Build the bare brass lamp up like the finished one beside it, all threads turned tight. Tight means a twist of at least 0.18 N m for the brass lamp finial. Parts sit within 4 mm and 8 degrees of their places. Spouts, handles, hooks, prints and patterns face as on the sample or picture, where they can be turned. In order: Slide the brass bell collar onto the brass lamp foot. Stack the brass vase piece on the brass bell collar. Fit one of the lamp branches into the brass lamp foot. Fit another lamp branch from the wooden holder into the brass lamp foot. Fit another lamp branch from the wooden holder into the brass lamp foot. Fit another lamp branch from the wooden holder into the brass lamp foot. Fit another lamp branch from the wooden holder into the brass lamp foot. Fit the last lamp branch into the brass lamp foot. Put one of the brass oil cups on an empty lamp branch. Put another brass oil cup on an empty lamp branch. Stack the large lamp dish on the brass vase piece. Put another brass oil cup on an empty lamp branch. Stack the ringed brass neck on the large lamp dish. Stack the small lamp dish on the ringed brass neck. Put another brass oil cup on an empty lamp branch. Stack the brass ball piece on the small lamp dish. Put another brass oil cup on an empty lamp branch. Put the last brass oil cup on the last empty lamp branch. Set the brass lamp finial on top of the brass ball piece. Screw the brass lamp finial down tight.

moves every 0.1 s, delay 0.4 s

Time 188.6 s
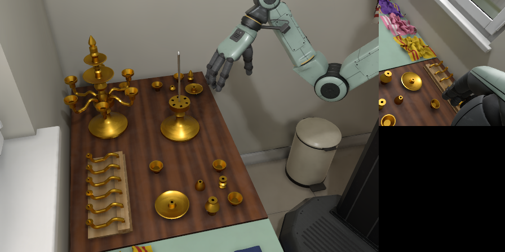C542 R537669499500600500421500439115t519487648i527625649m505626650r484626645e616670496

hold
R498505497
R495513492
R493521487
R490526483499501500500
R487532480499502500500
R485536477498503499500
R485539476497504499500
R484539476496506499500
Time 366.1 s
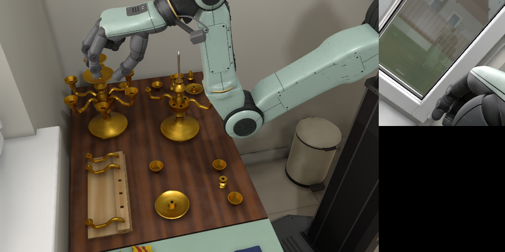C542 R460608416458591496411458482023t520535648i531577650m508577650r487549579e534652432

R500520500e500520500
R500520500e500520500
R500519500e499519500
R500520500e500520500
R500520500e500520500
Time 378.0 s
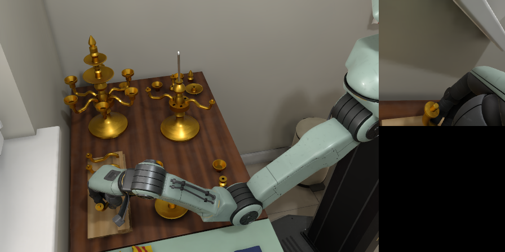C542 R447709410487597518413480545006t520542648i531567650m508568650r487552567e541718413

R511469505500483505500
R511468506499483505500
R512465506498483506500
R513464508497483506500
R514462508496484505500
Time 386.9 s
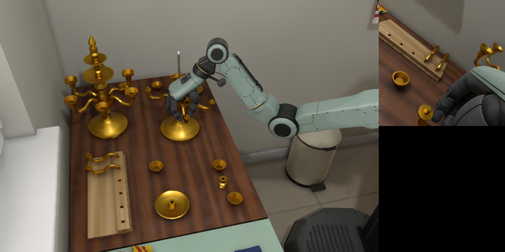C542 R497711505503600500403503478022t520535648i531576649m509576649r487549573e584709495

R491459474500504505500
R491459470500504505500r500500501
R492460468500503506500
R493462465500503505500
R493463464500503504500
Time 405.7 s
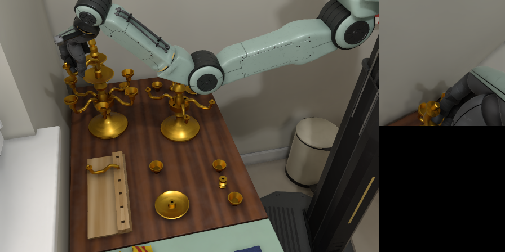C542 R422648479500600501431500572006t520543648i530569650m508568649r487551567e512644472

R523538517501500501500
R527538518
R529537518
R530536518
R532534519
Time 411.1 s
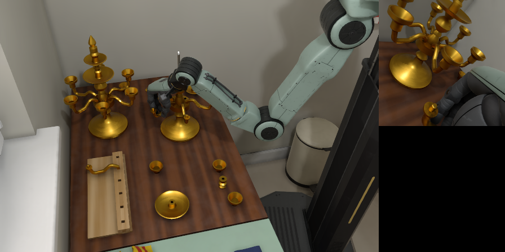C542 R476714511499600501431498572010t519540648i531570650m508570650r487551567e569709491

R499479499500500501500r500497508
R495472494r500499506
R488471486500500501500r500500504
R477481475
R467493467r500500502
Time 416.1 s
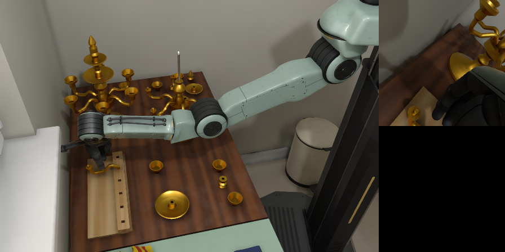C542 R426733466511599489474514596023t519535649i531577650m508577650r487548580e515679466

R499500499500500501500
R500500499
hold
hold
hold
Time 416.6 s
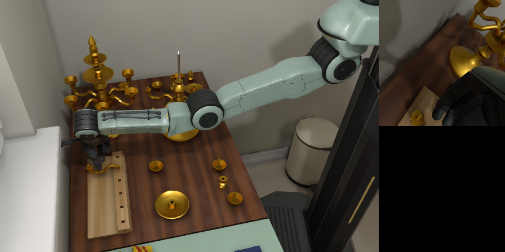C542 R425734466510598484480517596023t519535649i531577650m508577650r487548580e513674467

hold
hold
R500501500
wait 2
R500504501
R500509501
R499514501
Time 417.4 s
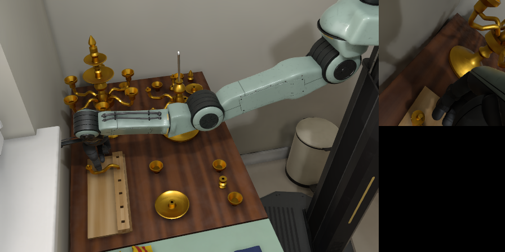C542 R425734466509598485480517596023t519535649i531577650m508577650r487548580e514675466

R499516500
R500515500
R500512500
R500508500
R500504500499500500500
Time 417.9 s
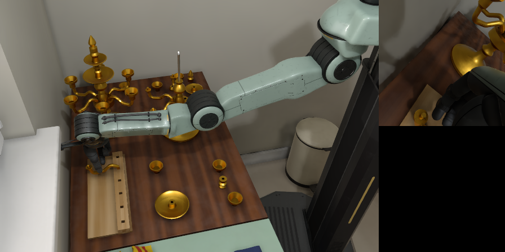C542 R425738466509598485480517596023t519535649i531577650m508577650r487548580e513674467

hold
hold
Rt500504500i500498500m500496500
Rt500505500i500496500m500495500
Rt500505500m500495500
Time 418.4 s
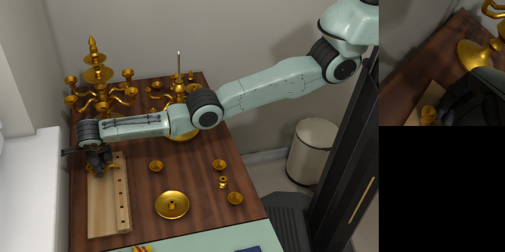C542 R425743466509598484480518596023t519535649i531577650m508577650r487548580e513674467

R500501499t500505500i500496500m500495500
Rt500505500i500496500m500495500
Rt500499500m500495500
Ri500496501m500499500
Ri500496500
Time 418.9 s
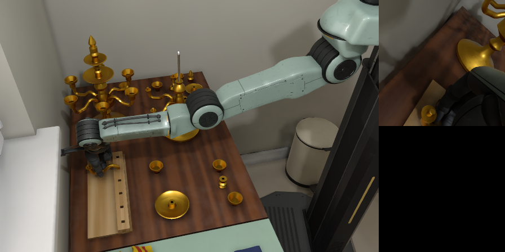C542 R425743466509598484480518596014t519539649i531573650m508572650r487548580e513673467

Ri500495500
Rt501511497i499496498m500494497r500500499
Rt502520494i498493497m499490496r500500496
Rt503527490i498489495m499488494
Rt503525491r500500496
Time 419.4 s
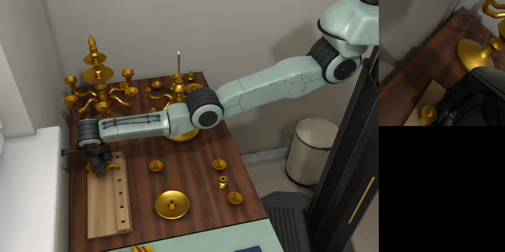C542 R425743466509598484480518596011t519539649i531568650m508569650r487548580e513673467

Ri498488495m499488494r500500497
Rr500500497
Rr500500497
Rr500501497
R500499500500500501500
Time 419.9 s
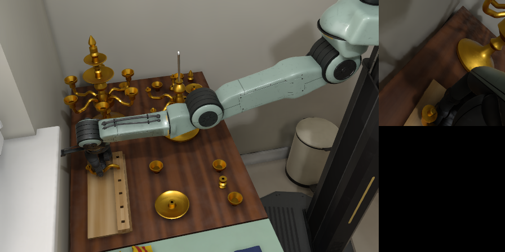C542 R425743466510598484480518596006t519542648i531567650m508567649r487548575e513673467

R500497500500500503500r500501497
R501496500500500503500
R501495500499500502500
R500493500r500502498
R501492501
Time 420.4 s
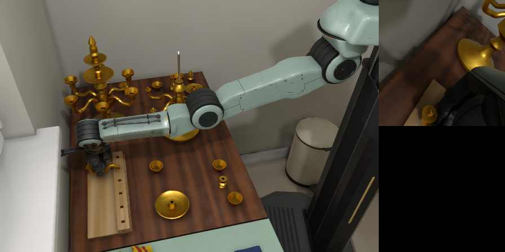C542 R425743466508598484480518596006t519542648i531567650m508567649r487549571e515678467

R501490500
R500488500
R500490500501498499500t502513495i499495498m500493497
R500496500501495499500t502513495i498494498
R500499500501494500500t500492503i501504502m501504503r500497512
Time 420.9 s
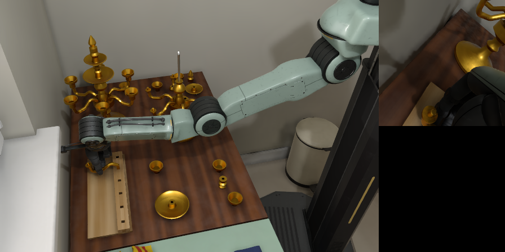C542 R425740466506598483479518596002t519545648i531565649m508566649r487551568e516682467

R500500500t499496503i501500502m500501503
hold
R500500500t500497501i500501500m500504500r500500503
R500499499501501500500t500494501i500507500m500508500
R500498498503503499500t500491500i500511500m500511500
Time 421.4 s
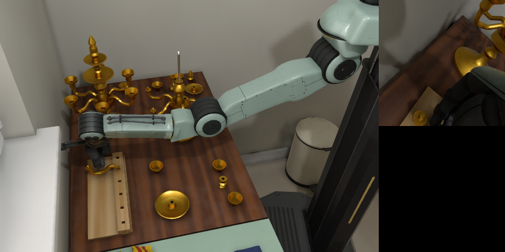C542 R425736466507599485473517595000t520550647i530564649m508562649r487549574e517683467

R500497497504504499500t500491500i500511500m500510500
R500497497503503499500
R500498499502502499500i500503500
R500499500501502500500
R500500500501501500500t500499500
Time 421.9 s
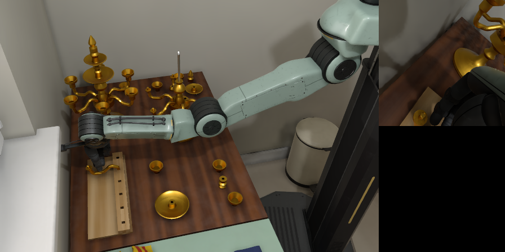C542 R425736465508599487476514596012t519541649i531572650m508572650r487548580e515679465

hold
hold
hold
R500500500
R500506500e501510500
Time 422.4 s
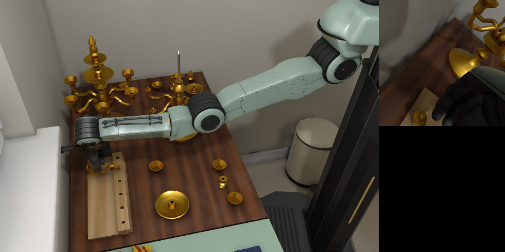C542 R425735465508599490479511597021t519536649i531576650m508576650r487548580e514674464

R500514500e501518500
R500519500e501521500
R500516500e501517500
R501510500e501510500
hold
hold
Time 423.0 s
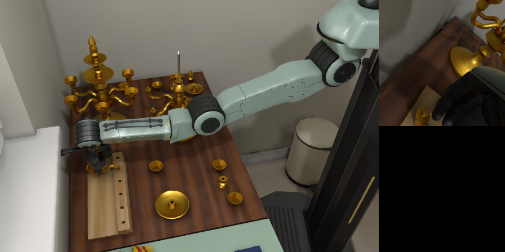C542 R425740465508599490479511597021t519536649i531576650m508576650r487548580e514681464

hold
hold
hold
Rt500503500i500497500m500497500
Rt500505500i500496500m500496500
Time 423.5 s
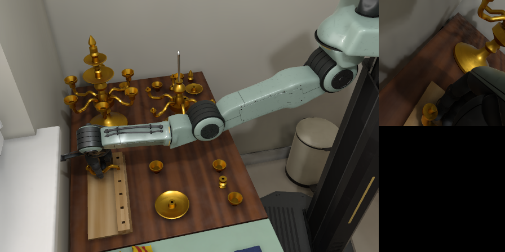C542 R425743465508599490479511597021t519536649i531576650m508576650r487548580e514683464

Ri500495500m500496500
R500500499t500504500i500495500m500495500
Rt500504500i500495500m500496500
R500500500t500504500i500495500m500495500
R500500500499500501500t500501500i500499500m500499500
R500499500499500503500t501510497i499496498m500496498r500500498
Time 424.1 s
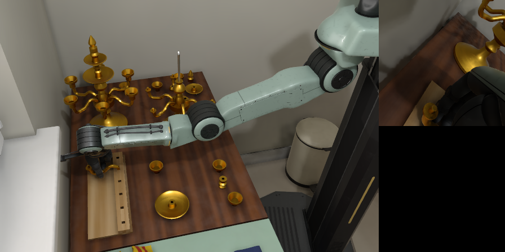C542 R425743465508599490479511597011t520541649i531571650m508571650r487548580e514683464

R501497500499500505500t502520492i498491496m499492495r500500496
R501496500t503526490i497488495m499489494
R501496501t503524491r500500496
R500494501i498487495r500500497
R500494500r500500497
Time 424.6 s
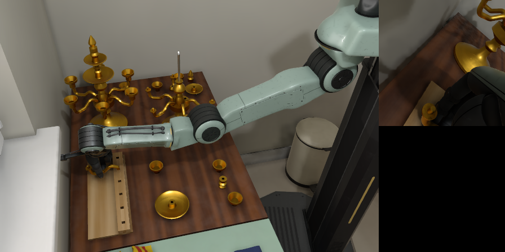C542 R425743465504599489479511597007t520543649i531569650m508569650r487548578e516690465

R500494500r500501497
R500494500
R500493500m499489495r500501497
R500492500
R501492500r500501497
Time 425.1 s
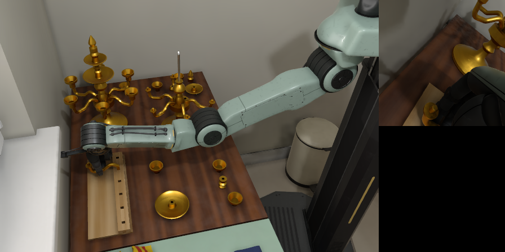C542 R425740465503599489479512597006t520543648i531569650m508569649r487549572e517690465

R501493500
R500496500
Rt503524491r500502499
hold
hold
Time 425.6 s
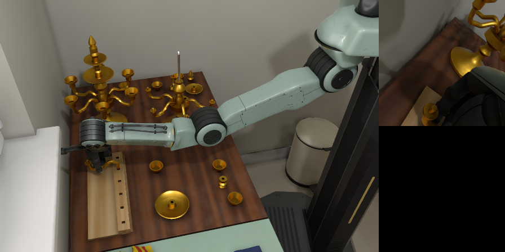C542 R425737465503599489479511597006t519543648i531569650m507569649r487550568e517689465

R500498500501496500500
R500498500501492500500
R500500500501489499500
R500501500501487499500
R500499500502485500500
R500497500502483500500
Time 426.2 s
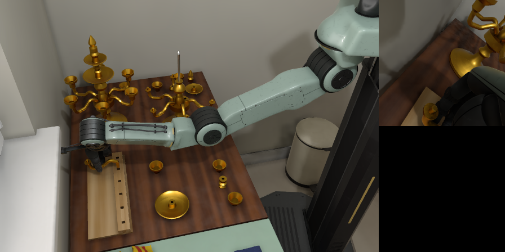C542 R425736465503599490475511596006t519544648i531569650m507569649r487552567e517691465

R500494499501482500500
R499492500500482500500
R500489500500482500500
R500487500500481500500
R500484500500482500500
